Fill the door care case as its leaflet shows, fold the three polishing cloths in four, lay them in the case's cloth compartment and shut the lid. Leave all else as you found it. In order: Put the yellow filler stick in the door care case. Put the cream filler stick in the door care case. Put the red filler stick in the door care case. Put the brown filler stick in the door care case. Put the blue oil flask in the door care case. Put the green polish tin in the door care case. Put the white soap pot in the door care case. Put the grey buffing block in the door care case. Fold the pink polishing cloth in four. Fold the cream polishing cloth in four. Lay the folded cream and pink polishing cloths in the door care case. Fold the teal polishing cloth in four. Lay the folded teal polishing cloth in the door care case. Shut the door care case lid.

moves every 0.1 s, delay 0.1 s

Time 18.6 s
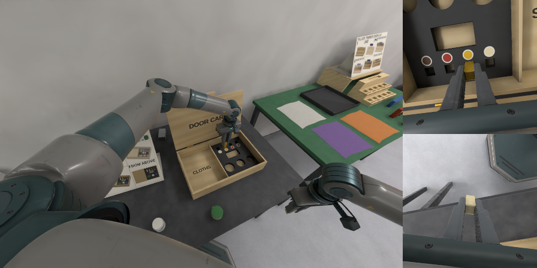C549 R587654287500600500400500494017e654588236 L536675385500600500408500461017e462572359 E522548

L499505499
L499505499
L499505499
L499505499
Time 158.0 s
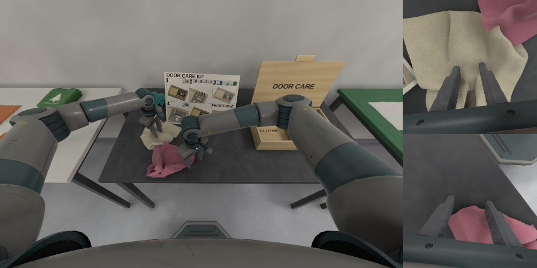C552 R491663332500600500423500436059e574583336 L436670381500600500457500409036e381581319 E500552

R486483504500498500500
R478490504500496500516
R472496504499495499500
R468499505499494499517
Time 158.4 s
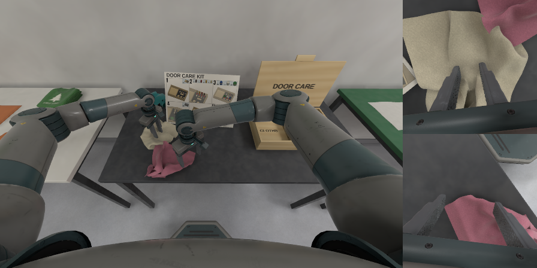C552 R485658333500600500425500434092e570579338 L436670381500600500458500409036e381581319 E500552

R467500505500494499500
R468501505500494500513
R470502504500494500500
R474504504500495500500
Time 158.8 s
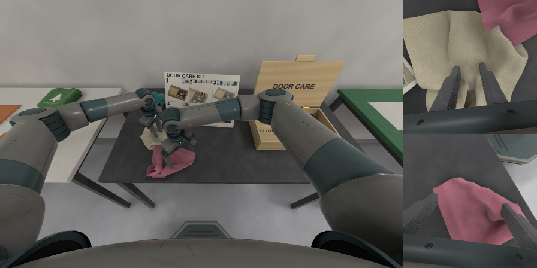C552 R475658335501600499430500429122e559578338 L436670381500600500458500409036e381581319 E500552

R482509503
R491514501
R497518500
R500518500 L499507498
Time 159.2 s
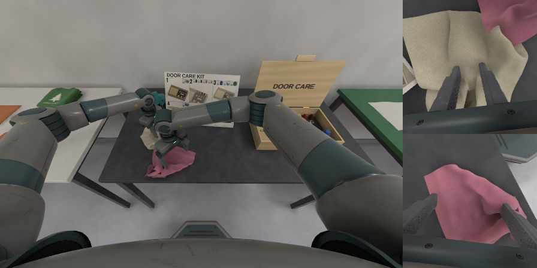C552 R469662336502600499433500426122e551580338 L436670381500600500458500409036e382581319 E500552

R500515500
R501511500
hold
R501503500
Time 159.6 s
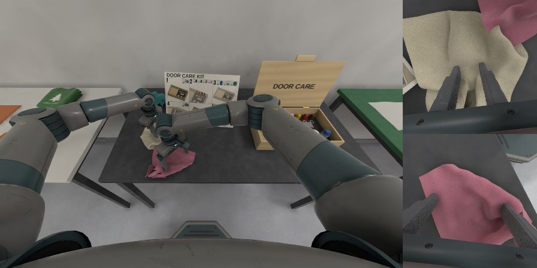C553 R469667336501600499433500426122e551583337 L436670381500600500458500409036e381581319 E500552

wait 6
R500500500
hold
hold
hold
hold
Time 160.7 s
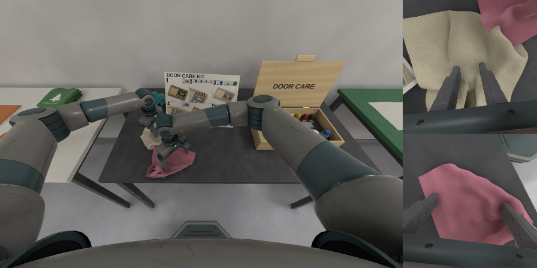C553 R469668336501600499433500426122e551583336 L436670381500600500458500409036e381581319 E500552

hold
R500501500
R500502500
R501502500
R501502500
R501503500
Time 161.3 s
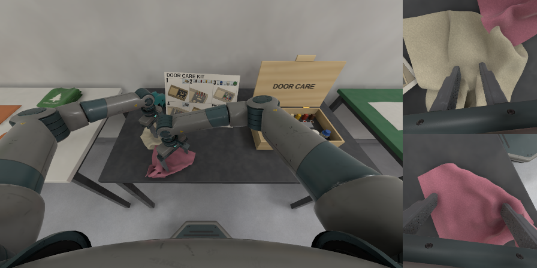C553 R469668336501600499433500426122e551584336 L436670381500600500458500409036e381581319 E500552

R501503500
R501503499500500500478
hold
hold
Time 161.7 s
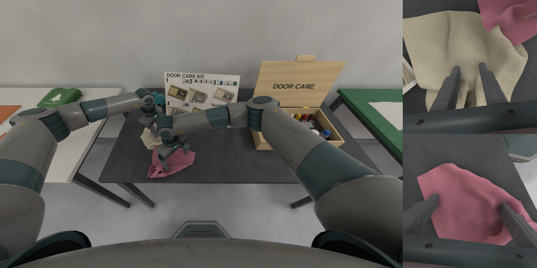C552 R469669336501600499433500426102e551584336 L436670381500600500458500409036e381581319 E500552

R501501500
R501501500500500500478
hold
R501501500500500500478
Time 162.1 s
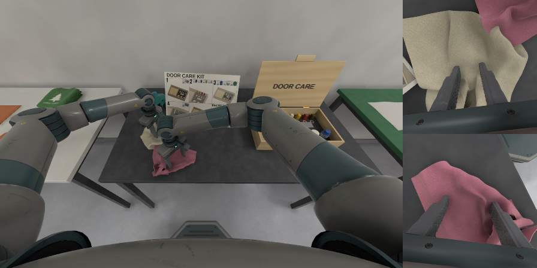C552 R469669336501600499433500426078e551585336 L436670381500600500458500409036e381581319 E500552

hold
R500501500
hold
R500502500500500499478
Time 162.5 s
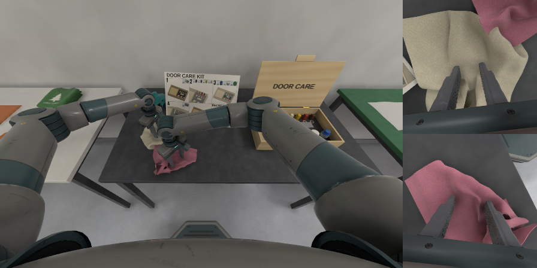C552 R469669336501600499433500426056e551585336 L436670381500600500458500409036e381581319 E500552

hold
hold
R501501500501500500500
R501502500
